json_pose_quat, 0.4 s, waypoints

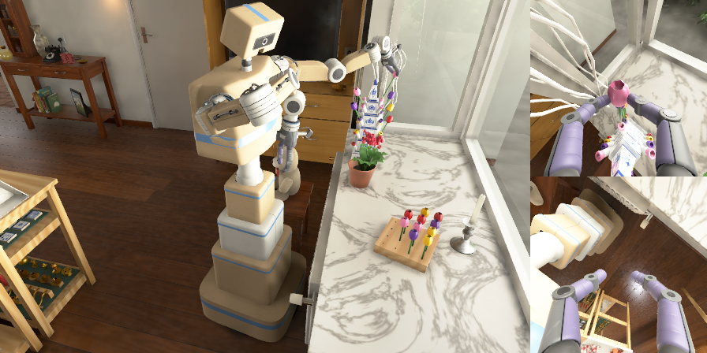R 245 -207 434, -15 -5 -99, 62 -78 -5, 36, tips 0 -27 146, 0 26 147. L 499 778 486, 35 56 -75, 76 -64 -12, 22, tips 0 20 145, 0 -19 146. Base. Camera 626 -1197 1110, -34 75 -56, 92 40 -2
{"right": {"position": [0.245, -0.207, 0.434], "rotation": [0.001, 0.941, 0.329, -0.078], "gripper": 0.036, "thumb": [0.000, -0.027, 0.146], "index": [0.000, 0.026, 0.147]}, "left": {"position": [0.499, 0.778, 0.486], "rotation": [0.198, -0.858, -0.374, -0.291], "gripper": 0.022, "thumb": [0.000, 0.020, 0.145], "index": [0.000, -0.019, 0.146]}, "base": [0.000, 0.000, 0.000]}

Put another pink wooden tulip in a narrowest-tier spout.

{"right": {"rotation": [0.000, 0.941, 0.329, -0.078]}, "left": {"position": [0.494, 0.775, 0.475], "rotation": [0.195, -0.858, -0.376, -0.292], "gripper": 0.007, "thumb": [0.000, 0.009, 0.141], "index": [0.000, -0.005, 0.141]}}
